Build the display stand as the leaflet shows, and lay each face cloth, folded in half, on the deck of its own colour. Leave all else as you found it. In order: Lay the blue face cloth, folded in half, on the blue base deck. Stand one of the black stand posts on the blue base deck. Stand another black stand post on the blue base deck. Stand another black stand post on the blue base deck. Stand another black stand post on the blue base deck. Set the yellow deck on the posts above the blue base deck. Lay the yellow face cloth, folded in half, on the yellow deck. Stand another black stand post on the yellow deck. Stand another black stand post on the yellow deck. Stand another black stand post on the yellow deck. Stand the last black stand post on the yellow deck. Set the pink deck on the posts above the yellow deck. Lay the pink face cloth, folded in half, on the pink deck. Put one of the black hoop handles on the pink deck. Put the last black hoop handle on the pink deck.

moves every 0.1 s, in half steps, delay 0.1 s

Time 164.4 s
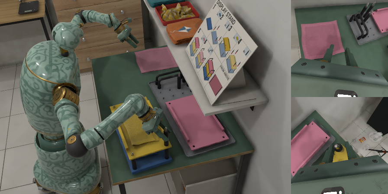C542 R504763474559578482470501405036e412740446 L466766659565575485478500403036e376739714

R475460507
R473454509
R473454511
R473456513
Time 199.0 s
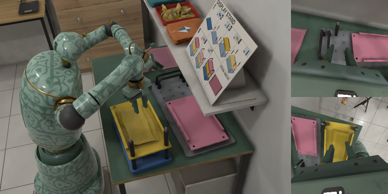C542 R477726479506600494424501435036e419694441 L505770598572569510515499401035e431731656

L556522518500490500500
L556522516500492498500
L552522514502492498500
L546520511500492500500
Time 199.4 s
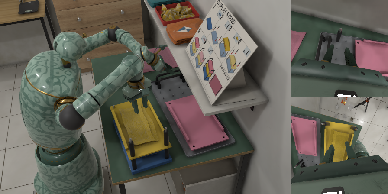C542 R477726479506600494424501435036e419694441 L517775602571569515521500402035e434736651

L539514508500494500500
L531510507
L519506504500498498500
L510502501
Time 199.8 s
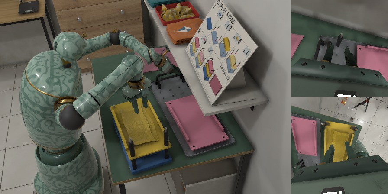C542 R477726479506600494424500435036e419694441 L526779604570569519526500403035e438740646

L504500500
hold
hold
L502502502
L508508503
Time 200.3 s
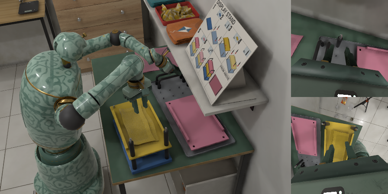C542 R477726479506600494424500435036e419694441 L527780604570568519527500404035e438740645

L515514504
L519518506
L523522505
L525524505
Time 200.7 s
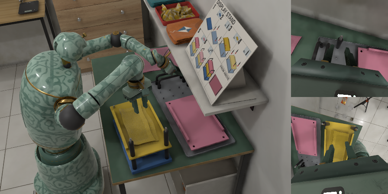C542 R477726479506600494424500435036e419694441 L531783605570569519527500404035e439743644

L525524507
L523522507
L523522507
L525522507
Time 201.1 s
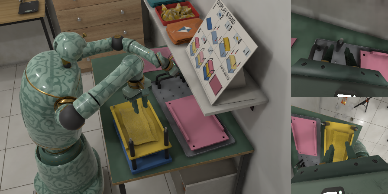C542 R477726479506600494424500435036e419694441 L536789607570569519526500404035e440746640

L523522505
L519520506
L515514506
L513510505
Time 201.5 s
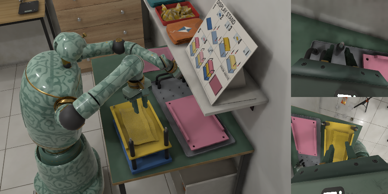C542 R477726479506600494424500435036e419694441 L541793608570569519526500404035e442749635

L508506501
L504504500
hold
hold
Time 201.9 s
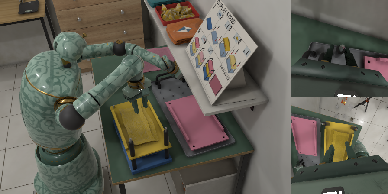C542 R477726479506600494424500435036e419694441 L544796609570568519526500404035e442751633

hold
L498498502500500500465
hold
L500498500
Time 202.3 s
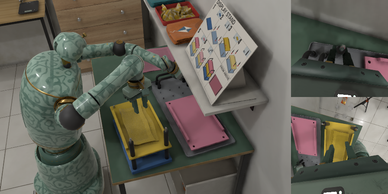C542 R477726479506600494424500435036e419694441 L544796609570568519526500404021e442751633

hold
hold
hold
L498494500
L498490498
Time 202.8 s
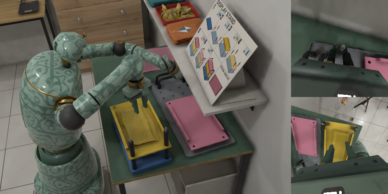C542 R477726479506600494424500435036e419694441 L544796609570568519526500404021e442751633

L496482498
L492476497e499482510
L479474494e496478521
L469474489
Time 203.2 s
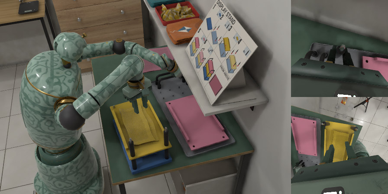C542 R477727479506600494424500435036e419694441 L543792608571568519526500404021e442749634

L458474487
L452472481
L447468480
L445462480498502502500
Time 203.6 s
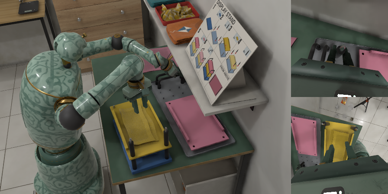C542 R477726479506600494424500435036e419694441 L533786605571568519526500404021e440745641

L445458478498506502500
L443454476498506502500e487466524
L443452476500506502500e486462520
L441452476500508502500e486466520
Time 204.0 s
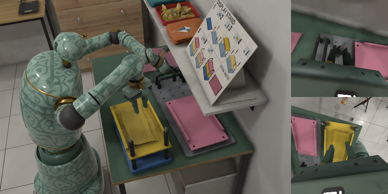C542 R477726479506600494424500435036e419694441 L521777600571569516523499403021e437739647

L441454474500514502500e483468524
L439454475500520500500
L437454473500522500500
L437454473500524502500
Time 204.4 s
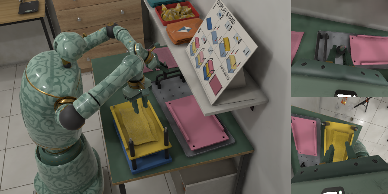C542 R477726479506600494424500435036e419694441 L508767595572569507511499401021e433732653

L439456473500524502500
L438456471500524500500
L438464469500526500500
L438472469500528500500
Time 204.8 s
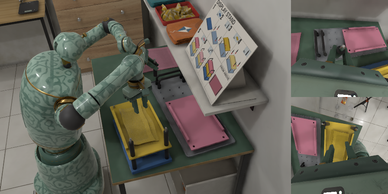C542 R477726479506600494424500435036e419694441 L494758589572569494493499400021e428727658

L440482467500532500500
L442490464500534502500
L444492464500534502500
L442492464498534500500
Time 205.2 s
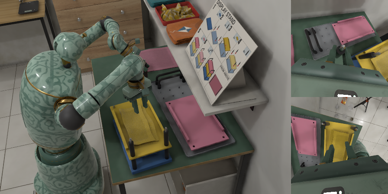C542 R477726479506600494424500435036e419694441 L481754581568570477469499405021e425726662

L440494465498534500500
L442494464500534500500
L443494462500534500500
L445496458500534500500
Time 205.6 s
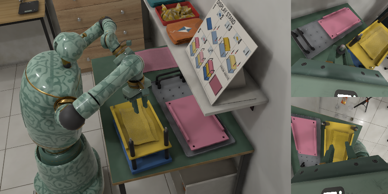C542 R477726479506600494424500435036e419694441 L468753573560569460446499416021e423728665

L448500453500534500500
L450502449500534500500
L452502449500534502500
L452502449500534502500
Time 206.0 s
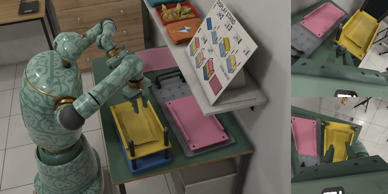C542 R477726479506600494424500435036e419694441 L456753563548569446426499433021e425730664

L452502449500534500500
L454502449500532500500
L456504447498532500500
L462504448498530500500
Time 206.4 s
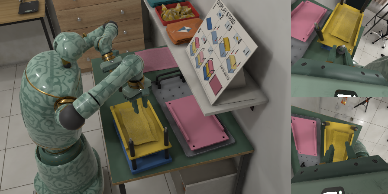C542 R477726479506600494424500435036e419694441 L446753552533569436411499454021e429731658

L470506449500526500500
L478508452500520500500
L483508458500516500500
L486506465500512500500
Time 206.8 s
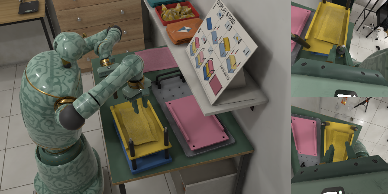C542 R477726479506600494424500435036e419694441 L440755541520569431404499471021e435734649

L489504471500510500500
L493504477500508500500
L496502486500506500500
L495500492
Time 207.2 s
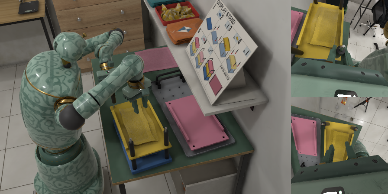C542 R477726479506600494424500435036e419694441 L439756535515569429402499478021e438736643

hold
hold
hold
L500502500
L498506500
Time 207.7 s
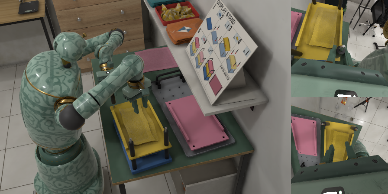C542 R477726479506600494424500435036e419694441 L438756534515569429402499479021e439736642

L498510500
L498512500
L498514500
L498512500498500500500
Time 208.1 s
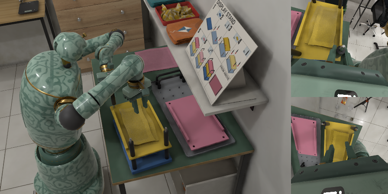C542 R477726479506600494424500435036e419694441 L438759534515569429402499479021e439737642

L498510500
L498510500
L498510500
L498508500
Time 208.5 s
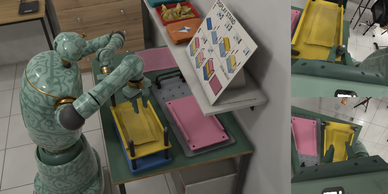C542 R477726479506600494424500435036e419694441 L438761534515568429402498479021e439740643

L500506502
L500504500
hold
L498500500
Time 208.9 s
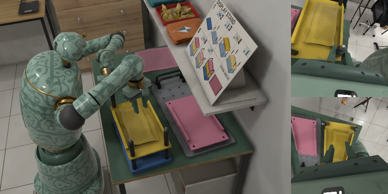C542 R477726479506600494424500435036e419694441 L438763534514568429402498479021e439741643

hold
hold
L500502500
L500504500
L500506500
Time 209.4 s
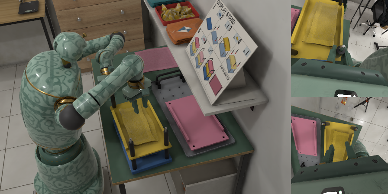C542 R477726479506600494424501435036e419694441 L438763534514568429402498479021e439742643

L498508500
L498508498
L500506498
L500504500
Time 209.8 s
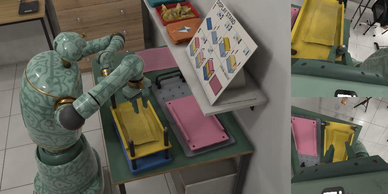C542 R477726479506600494424500435036e419694441 L438765534514569429402498479021e439743643

L500504500
hold
hold
L500502500
L500502500502500500515
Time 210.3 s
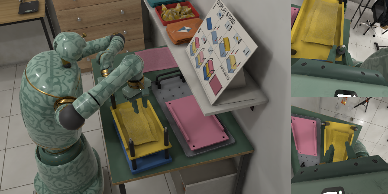C542 R477726479506600494424501435036e419694441 L438765534514568428402498479021e439744643

L500500500
hold
L498498500
hold
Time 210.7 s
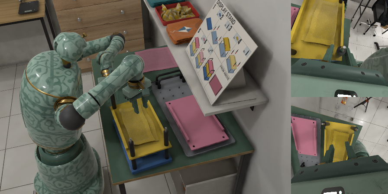C542 R477726479506600494424500435036e419694441 L438766534514569429402498479036e439743643

hold
L496494504
L495486513
L495476523e492494521
L491468531e487488528
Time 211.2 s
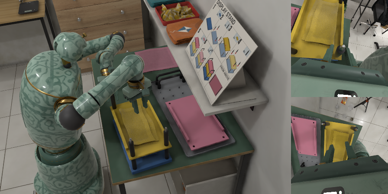C542 R477726479506600494424501435036e419694441 L438765535514569429402498479036e439742644

L490464537e482478534
L490462537e480476534
L494464539e478480535
L499468540e474484541
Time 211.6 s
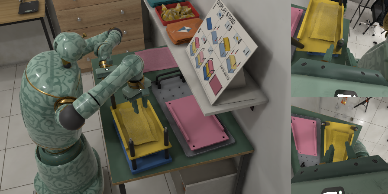C542 R477726479506600494424501435036e419694441 L436757543515569429402499478036e435738651

L511476545
L525486547500500500503
L538496552502498500500
L548502553
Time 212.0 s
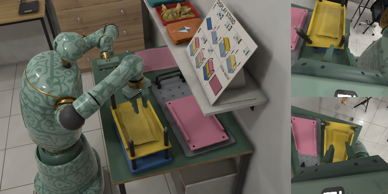C542 R477726479506600494424501435036e419694441 L438752552515569429402499478036e429737660

L550504553502498500500
L552506552502496500500
L556512546502496500500
L559520540504496500503
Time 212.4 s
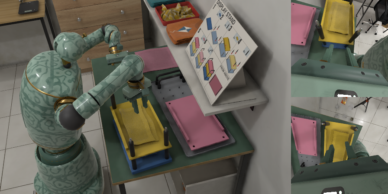C542 R477726479506600494424501435036e419694441 L450753565516570430403499476039e423742667

L560524535504496500500
L560526533502496502500
L562526531502494502500
L562528529
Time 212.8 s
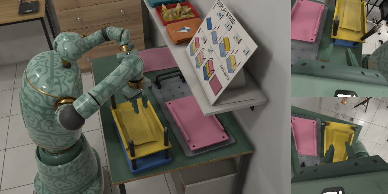C542 R477726479506600494424501435036e419694441 L464758573518571432403499474042e422747669

L561528527504496500500
L559530526504496500503
L555532520502496500500
L549536511
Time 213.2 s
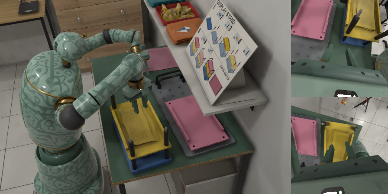C542 R477726479506600494424501435036e419694441 L478765580519573434404499471044e423751667

L549538505
L546540501
L542538499
L536534500
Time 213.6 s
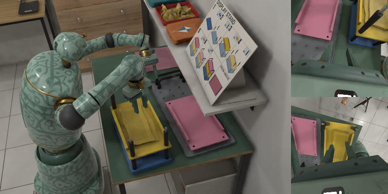C542 R477726479506600494424501435036e419694441 L489773581520573434405499470045e426756662

L530526501
L522520500
L516512500
L510508501
